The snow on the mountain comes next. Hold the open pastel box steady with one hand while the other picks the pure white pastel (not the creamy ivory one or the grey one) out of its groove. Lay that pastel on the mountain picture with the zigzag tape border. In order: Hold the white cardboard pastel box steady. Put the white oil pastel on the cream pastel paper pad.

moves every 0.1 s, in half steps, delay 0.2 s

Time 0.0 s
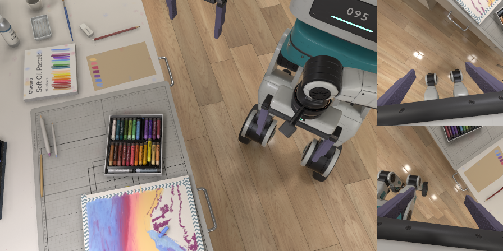C563 R503701429500600500413500550128e498645503 L557704342500600500413500550128e631643328

hold
R499500496
R491502486495506497500
R478504465487514494500e488522496
R464506442480522490500e477538487
R450510424474530485500e472546480
R434518408473538483500e465556471
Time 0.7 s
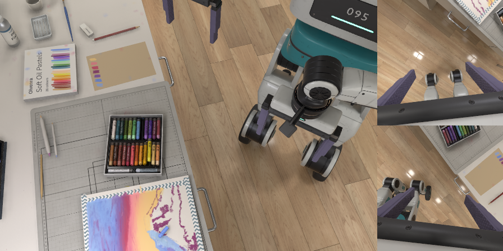C563 R499701421505599491419509558128e495650501 L557704342500600500413500550128e631643328

R422528397473544482500e462564460
R413540390474548479500e461566452
R408554387479550480500e465568440
R408570387484550482500e467562431
R416582391489548487500e473554425
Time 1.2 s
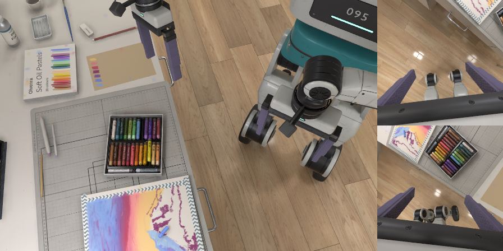C563 R480709396514593466449536578128e486664492 L557704342500600500413500550128e631643328

R424584397495542491500e479542423
R434584408499538496500e484536421
R445578421500532500500e491526434
R456568437501526502500e495522439
R465550451501520504500e499518452
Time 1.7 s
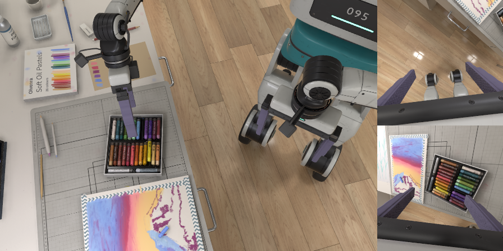C563 R459731368509590457487544589128e479679470 L557704341500600500413500550128e631642328

R478534465502514506500e499508466
R487518481499508504500e499502484
R494506494
R497500499
hold
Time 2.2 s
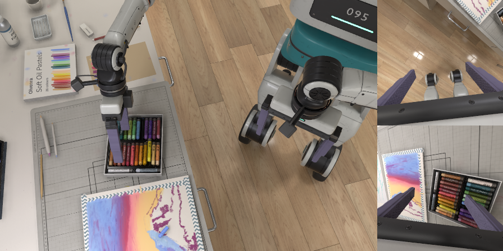C563 R452742358501590457499543590128e479682457 L557704341500600500413500550128e631643328

hold
R502500499500500500496 L492504503501502502500
R503502497497500499482 L480508504500506506495
R504504494496502495500 L465514507498512513500
R504504492494502494463 L449520511498518520490
R506506487491502490500 L429530515497524524500
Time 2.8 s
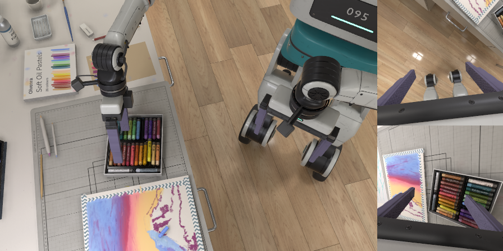C563 R453742358502590456499544590114e479683458 L554705342496600500415497552128e630644328

R510510486489504487474 L413536518495530529493
R511510484487504487500 L404542521492532534500
R511510484487502487471 L400544522491532537494
R511510484487502485500 L399546521487532538500
R511510484489502485471 L399548521485532537493
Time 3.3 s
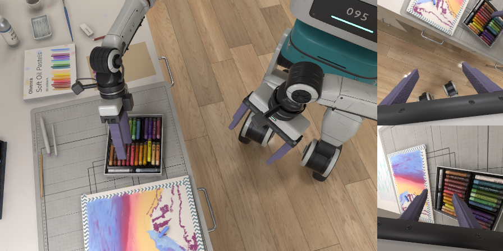C563 R455744355508585448506551586063e479685458 L534713346474597500432482571111e625651328

R511510484489504485500 L402548522483530537500
R511510482487504485484 L401550520481530538497
R511512484489502487500 L401554520479528539500
R511510484489502487500 L403556519476526537500
R512512485489502485500 L411556517476524535500
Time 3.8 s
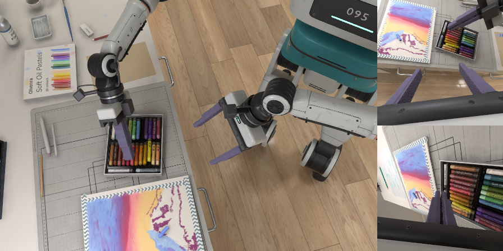C563 R458747350518577439516559579000e480689458 L507727352443582499464476590095e617665330

R508510487489502487500 L419556516476522535500
R506510487490500489500 L431556514476518531500
R507510489492500490500 L447552511481514525500
R504508494495502491500 L463546508483510520500
R504506494496502493500 L476540504487506517500
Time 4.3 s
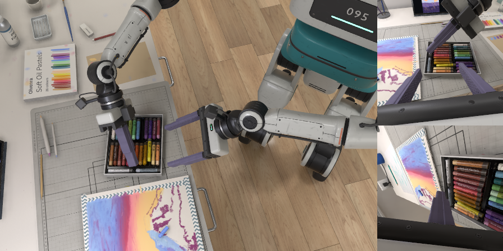C563 R461750346527567431526564572000e482695455 L482744358419558499493491599095e607686341

R503506497496500495500 L487530500491504511500
L496520499496502506500
hold
R500500500 L501502502499500503500
hold
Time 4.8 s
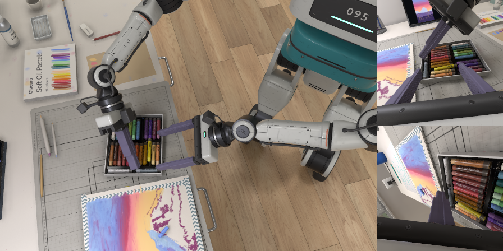C563 R461752345530563428530565570000e483696454 L477752358413549499499500600095e606695346

hold
hold
hold
R499508498 L499510498
R497518499 L499520498
R497520499 L500524500
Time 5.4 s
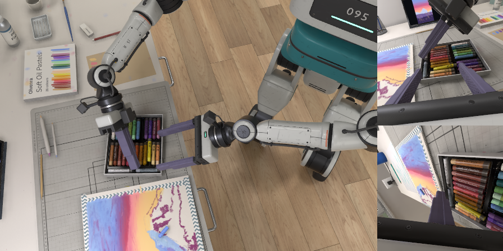C563 R461752345530563429529565570000e483696454 L477752359412548499499500600095e607697346

R498516501 L501524502
R498512501 L504526499
R497510499 L505530496
R497508499 L505534496e497512509
R497508499 L505536496e499514511
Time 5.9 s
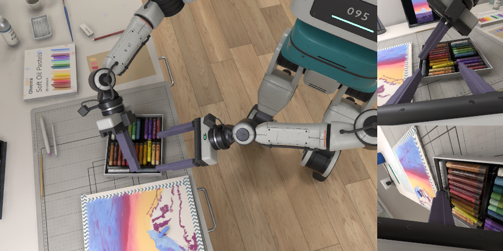C563 R461756345530563428529565570000e483698453 L477755359411546499499500600095e607700349

R494506500 Le498508507
R492504501
R489502499
R489500497
R493498498
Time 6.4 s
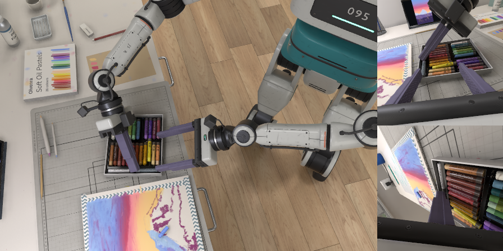C563 R460757345530563428529565570000e484699452 L476755359411545499499500600095e607702350

R496494499
R494490500
R494488500
R495490504
R494492508
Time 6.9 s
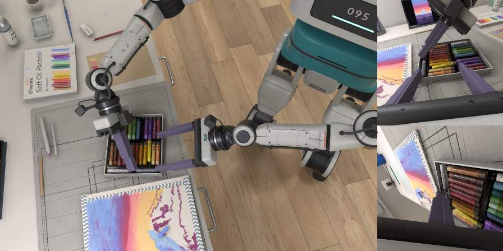C563 R459755345530563428529565570000e483698451 L476755359411545499499500600095e607702350

R496496514
R496502520
R495506523
R496508520
R501508515
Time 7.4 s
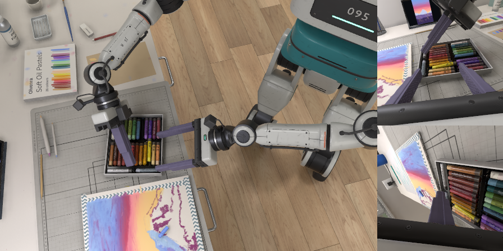C563 R458753348530563429529565570000e483697455 L476755359411545499499500600095e607702350

R506504506501498502510
R508500504508496510507
R505496503514494523509
R497494499521490531500
R491494499525486538507
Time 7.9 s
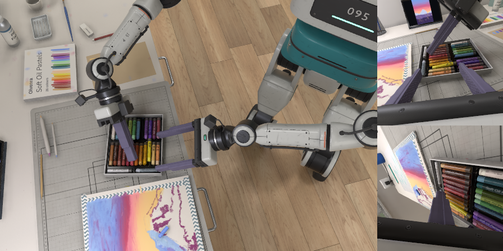C563 R459753352529566430526565572000e482695459 L476755359411545499499500600095e607702350

R486498496528484539500
R482502497531484536513
R480504496533482536500
R480506496532480534505
R482508496533480531500
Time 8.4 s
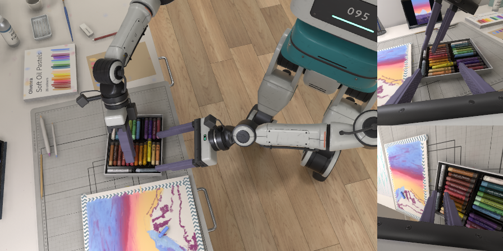C563 R457751352510587451495549587017e480688453 L476756359411545500499500600095e607702350

R482510496533480531504
R484510495532480527500
R484508495531482524500
R488508496525488517500
R495508497516492510500
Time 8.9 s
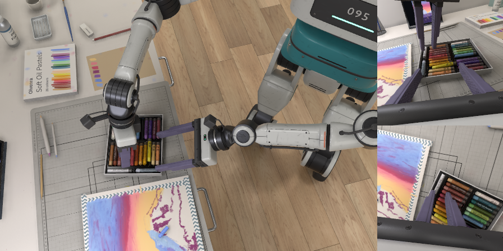C563 R452753351487598483465512593026e482684432 L476756359411545499499500600095e607702350

hold
hold
R497502499
hold
R497502499497502499486
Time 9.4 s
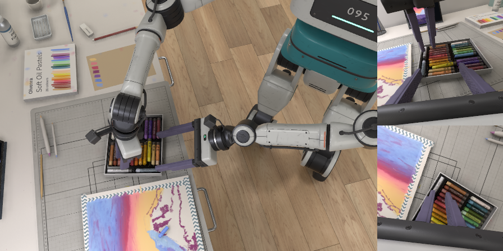C563 R451753350481598492460500592026e484684428 L476756359411545499499500600095e607702350

R497500499494504496500
R501498497486508490474
R507496496477514482500
R510494492469518476500
R513496489465520471500
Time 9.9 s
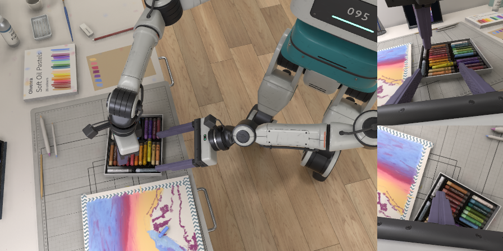C563 R452752350487598482467513593000e482684434 L476756359411545499499500600095e607702350

R517498488464520468500
R518498490465522463500
R518500490466520461500
R519502487468518460500
R517504488470516461500
